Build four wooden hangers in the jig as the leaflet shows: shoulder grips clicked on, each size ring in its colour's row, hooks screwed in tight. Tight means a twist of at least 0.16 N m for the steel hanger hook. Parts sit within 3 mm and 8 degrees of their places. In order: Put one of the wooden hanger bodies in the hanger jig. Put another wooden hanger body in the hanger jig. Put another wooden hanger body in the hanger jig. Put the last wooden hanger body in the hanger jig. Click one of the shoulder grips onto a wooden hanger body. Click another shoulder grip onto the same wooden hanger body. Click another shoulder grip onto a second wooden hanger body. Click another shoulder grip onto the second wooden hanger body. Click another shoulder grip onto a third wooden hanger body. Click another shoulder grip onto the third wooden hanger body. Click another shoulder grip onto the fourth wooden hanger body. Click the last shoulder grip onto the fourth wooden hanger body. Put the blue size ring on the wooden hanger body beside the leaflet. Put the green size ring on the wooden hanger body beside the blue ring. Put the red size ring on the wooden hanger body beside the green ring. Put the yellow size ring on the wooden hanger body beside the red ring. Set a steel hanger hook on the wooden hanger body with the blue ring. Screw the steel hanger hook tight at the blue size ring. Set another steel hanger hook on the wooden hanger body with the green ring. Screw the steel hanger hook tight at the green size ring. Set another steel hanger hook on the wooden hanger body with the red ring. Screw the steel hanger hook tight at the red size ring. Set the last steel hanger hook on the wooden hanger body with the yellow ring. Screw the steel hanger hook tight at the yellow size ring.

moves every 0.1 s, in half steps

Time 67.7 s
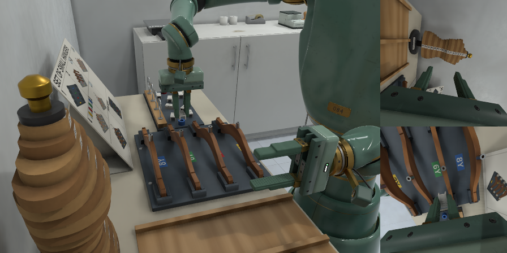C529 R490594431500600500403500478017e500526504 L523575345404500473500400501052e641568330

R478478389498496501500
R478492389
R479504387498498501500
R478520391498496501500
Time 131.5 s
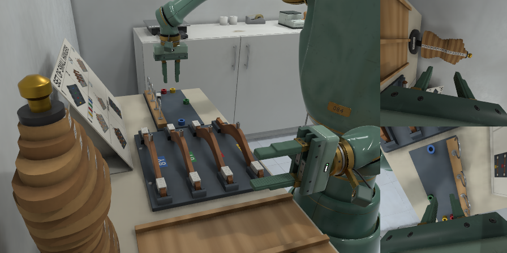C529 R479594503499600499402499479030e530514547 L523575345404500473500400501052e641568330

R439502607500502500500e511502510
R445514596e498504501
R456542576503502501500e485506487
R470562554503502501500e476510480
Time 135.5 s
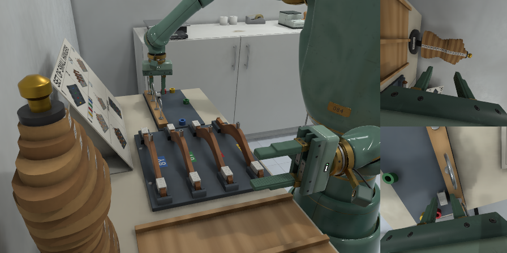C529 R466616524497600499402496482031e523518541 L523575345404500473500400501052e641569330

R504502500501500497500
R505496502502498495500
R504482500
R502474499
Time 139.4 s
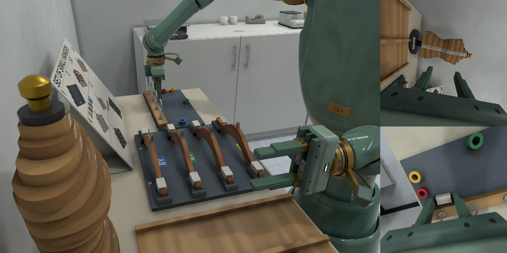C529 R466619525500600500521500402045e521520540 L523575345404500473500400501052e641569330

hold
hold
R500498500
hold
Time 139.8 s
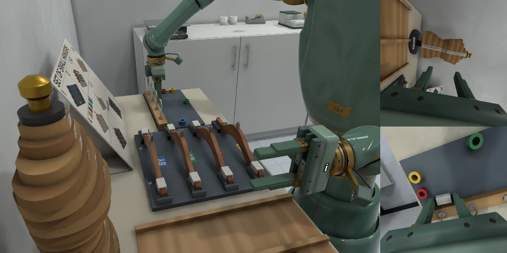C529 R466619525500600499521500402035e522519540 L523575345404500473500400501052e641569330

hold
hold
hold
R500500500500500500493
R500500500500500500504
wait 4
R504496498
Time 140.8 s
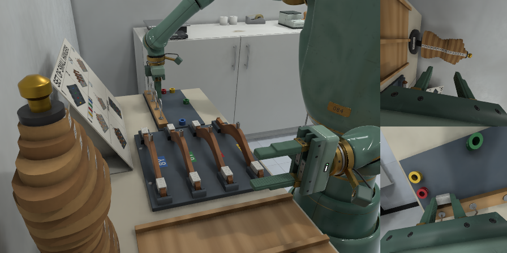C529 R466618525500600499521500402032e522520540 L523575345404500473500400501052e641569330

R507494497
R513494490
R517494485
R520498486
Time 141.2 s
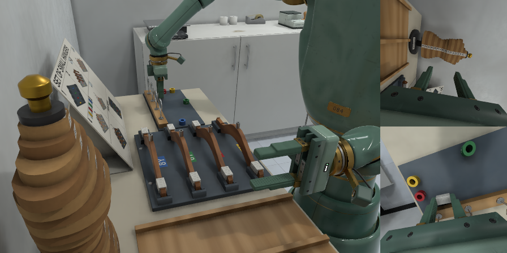C529 R469617522499600500521500402032e523518541 L523575345404500473500400501052e641569330

R519502489
R514506491
R508506494
hold
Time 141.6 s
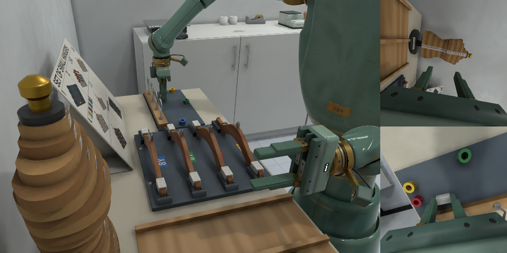C529 R471619521499600500521500402032e524518542 L523575345404500473500400501052e641569330

R502500499500500500512
hold
R500498500
hold
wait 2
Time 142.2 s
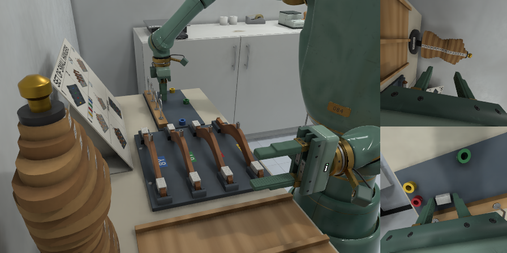C529 R471618521500600500521500402044e524518542 L523575345404500473500400501052e641569330

R501490502
R501480502500506500487
R500478500500528500500
R500482500500548500500
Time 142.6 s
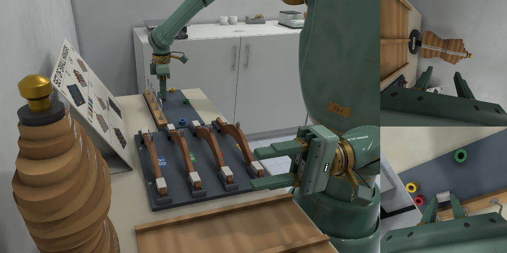C529 R471615521499600500512500401031e525517543 L523575345404500473500400501052e641569330

R500486500500564500500
R501490502502574499500
R501492502502576499500
R500492500500576500500
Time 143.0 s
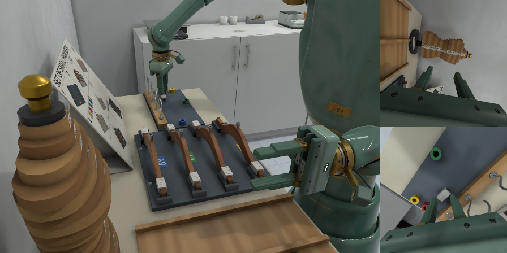C529 R471613521500600500459500409031e526516544 L523575345404500473500400501052e641569330

R500494500500576500500
R502496499500578500500
R502498499501578502500
R500498500501574502500
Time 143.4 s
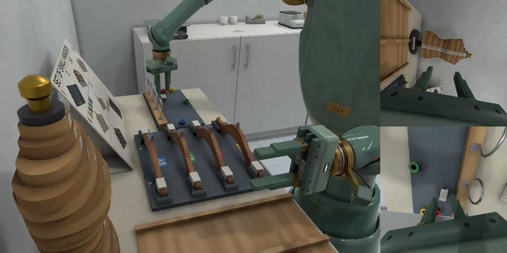C529 R471612521499600500415499447031e526516544 L523575345404500473500400501052e641569330

R500498500500560500500
R501498502500540500500
R502498499500522500500
hold
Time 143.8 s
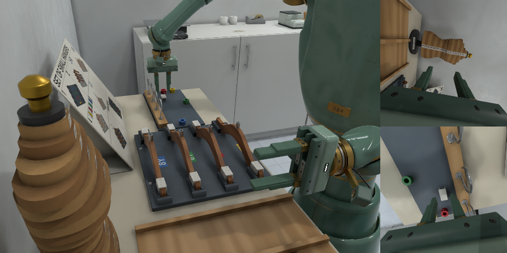C529 R471612521499600501402499479031e526516544 L523575345404500473500400501052e641569330

R500500500
hold
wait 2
R502506499
R502514499499500498500
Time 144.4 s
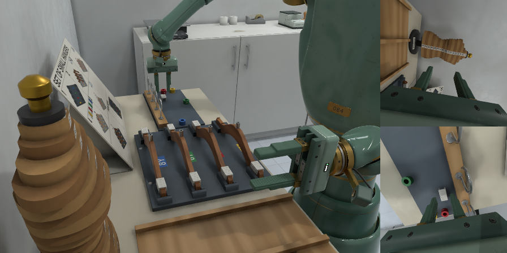C529 R471612521499600501402499479031e526516544 L523575345404500473500400501052e641569330

R500522500
R500526500
R502522499498498501500
R501514502
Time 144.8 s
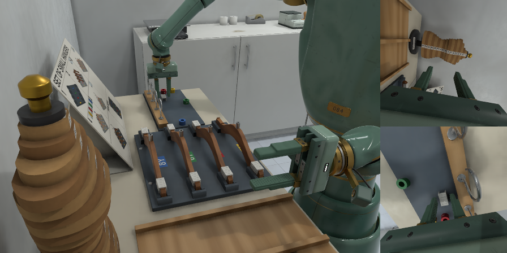C529 R471618521500600500402500478031e524518542 L523575345404500473500400501052e641569330

R501508502500500500500
hold
hold
R500498500500500500478
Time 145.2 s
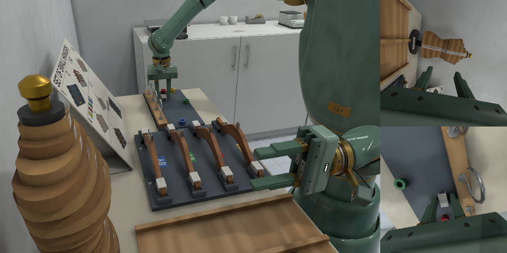C529 R471619521500600500402500478031e524518542 L523575345404500473500400501052e641569330

hold
hold
hold
hold
hold
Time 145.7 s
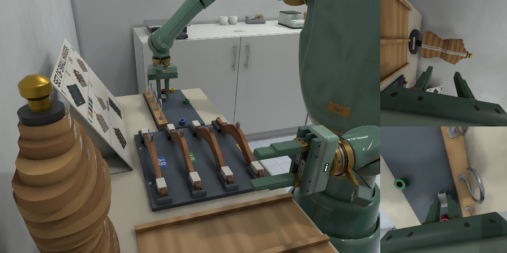C529 R471619521500600500402500478017e524518542 L523575345404500473500400501052e641569330

R502484499
R506470493
R522466472
R544468447
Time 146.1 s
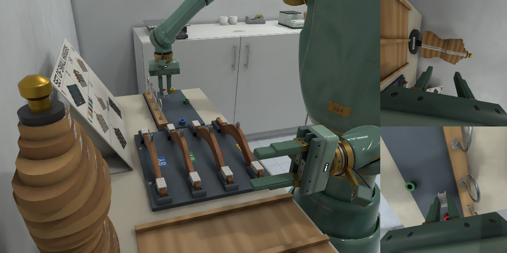C529 R475613516500600500402500478017e526516544 L523575345404500473500400501052e641569330

R561474426500498500500
R574480411
R576484408500498500500
R577486405499496498500
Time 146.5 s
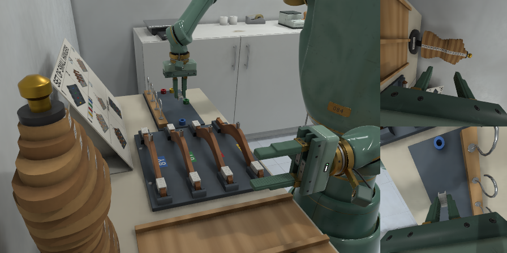C529 R490609497499600500403499476017e528514545 L523575345404500473500400501052e641569330

R576486403
R575486406
R576484408500498500500
R576484408e457528458
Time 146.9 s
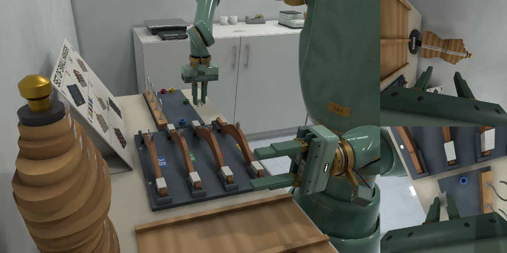C529 R507605476499600500403499475017e522518541 L523575345404500473500400501052e641569330

R575486406499498498500e448528445
R568488414
R553502438499498498500
R533514463
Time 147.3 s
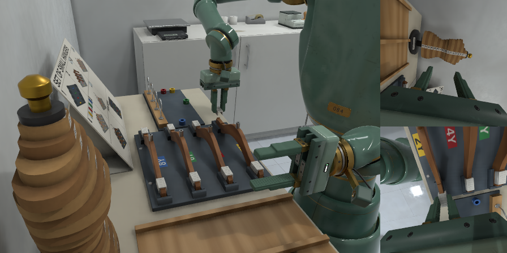C529 R519604460500600500404500474017e512525528 L523575345404500473500400501052e641569330

R514518483
R503516497
R500510500
hold
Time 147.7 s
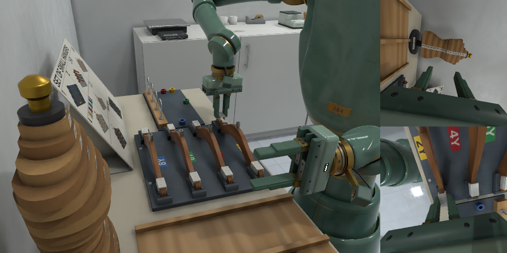C529 R521608458500600499404500474017e510527525 L523575345404500473500400501052e641569330

R501500502
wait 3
R500500500
R500504500501500502500
R503508501
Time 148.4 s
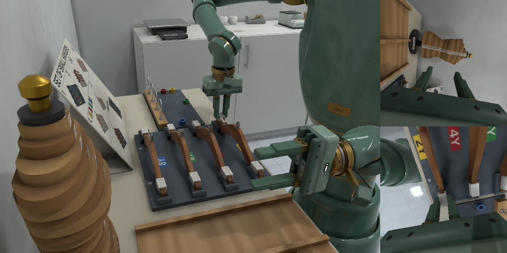C529 R521608458499600500404499473018e510528525 L523575345404500473500400501052e641569330

R503510501
R501514502
R500518500
R500518500
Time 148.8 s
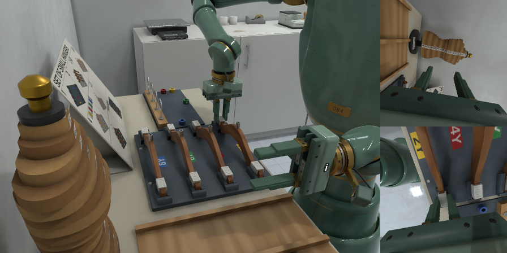C529 R521612458499600500404499474018e510529524 L523575345404500473500400501052e641569330

R503520501
R503518501
R503520501
R501520502
hold
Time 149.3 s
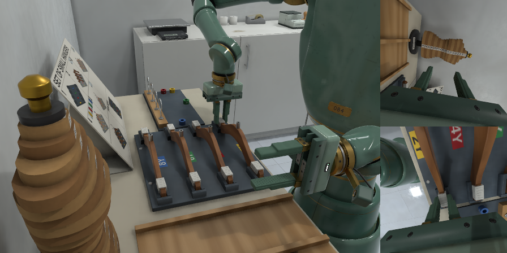C529 R521613458499600499404499473018e510530524 L523575345404500473500400501052e641569330

R501516502
R501510502
R501504502
R501500502
R501498502
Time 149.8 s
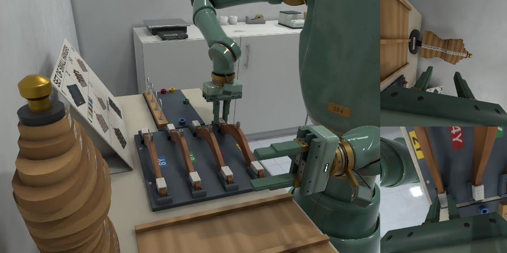C529 R521613458499600500404499473018e510530524 L523575345404500473500400501052e641569330

hold
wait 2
R500500500500498500512
hold
R502498499500500500500
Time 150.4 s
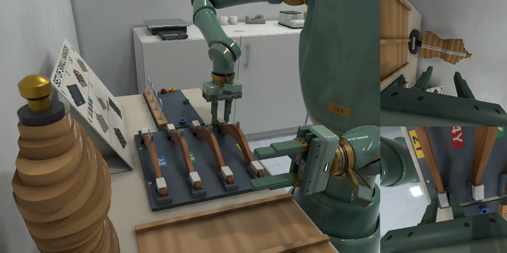C529 R521613458499600500404499473030e510530524 L523575345404500473500400501052e641569330

hold
R500492500
R498480501
R481474507500500500505
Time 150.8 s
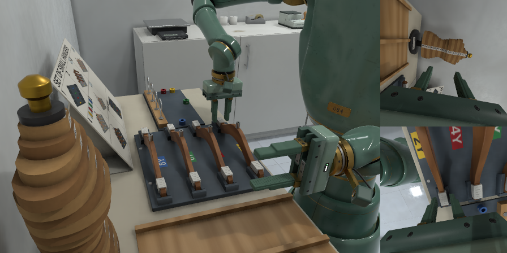C529 R521610458499600500404499473030e510529525 L523575345404500473500400501052e641569330

R457474516
R430480526
R410492530
R401500533
